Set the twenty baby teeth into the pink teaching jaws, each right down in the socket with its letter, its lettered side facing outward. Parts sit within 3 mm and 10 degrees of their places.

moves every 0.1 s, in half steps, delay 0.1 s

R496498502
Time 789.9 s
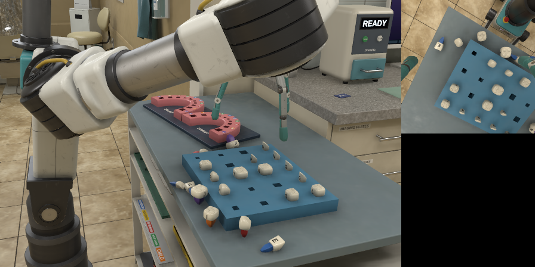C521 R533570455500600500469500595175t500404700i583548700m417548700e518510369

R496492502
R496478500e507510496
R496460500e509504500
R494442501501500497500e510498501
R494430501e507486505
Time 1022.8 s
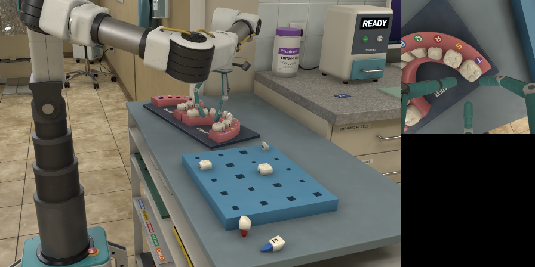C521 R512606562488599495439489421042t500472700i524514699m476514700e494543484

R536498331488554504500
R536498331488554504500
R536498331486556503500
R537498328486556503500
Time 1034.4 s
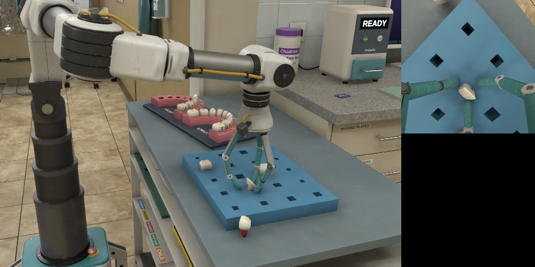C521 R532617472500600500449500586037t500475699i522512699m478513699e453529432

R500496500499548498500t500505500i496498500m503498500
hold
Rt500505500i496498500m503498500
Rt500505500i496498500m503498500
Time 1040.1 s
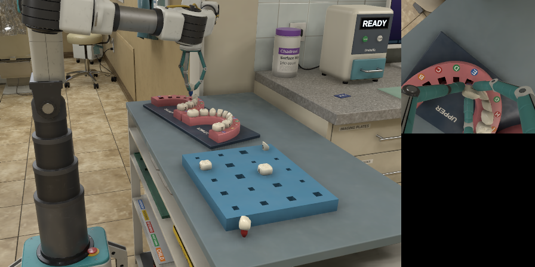C521 R492606648500600500566500425016t500488699i512508699m486509699e491536558

hold
R497498499
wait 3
R496512502
R496522505
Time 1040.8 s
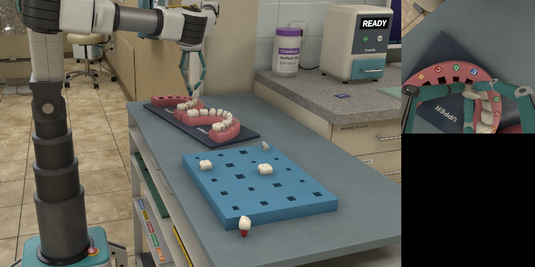C521 R492606647500600500566500425016t500488699i512508699m486509699e491536558

R496532505
R497532504
R498532501
R498530501500502500500t499504499i491497497m510495497
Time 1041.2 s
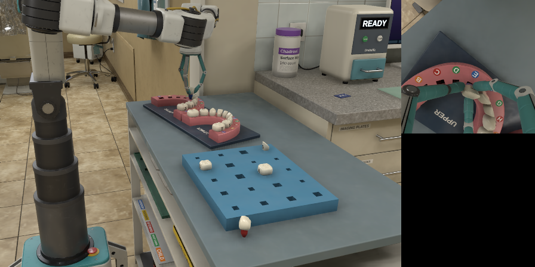C521 R492611648500600500566500425016t500488699i512508699m486509699e490539559

R498524501t500501500i497499499m504498499
Rt500499500i501500500m499500500
R498506501t500499500i501500500m499501500
Rt500498500i502501500m499501500
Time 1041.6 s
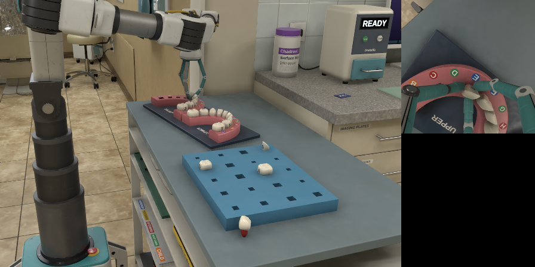C521 R492615648500600500566500424019t500487699i513509699m485509699e490540559

Rt500498500i502501500m498501500
Rt500493500i505503500m495503500
Rt500493500i505502500
Rt500494500m497501500
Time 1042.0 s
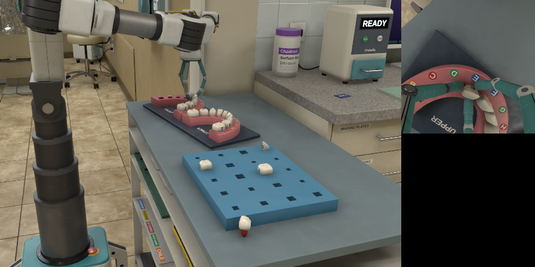C521 R492615648500600500565500424024t500484699i516510699m482511699e490540559

Ri502500500
R496486502t500498500
R496462502
R507448483500496500500
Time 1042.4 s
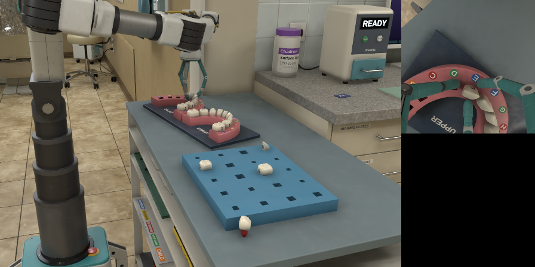C521 R492615648500600500565500424033t500478699i519512699m479512699e490540559

R524446448500492500500
R545460410500488500500i499499500m501499500
R560476379500484500500t500504499i494496498m506496498
R569488363500480500500t500501500i499499500m502499500e544504367
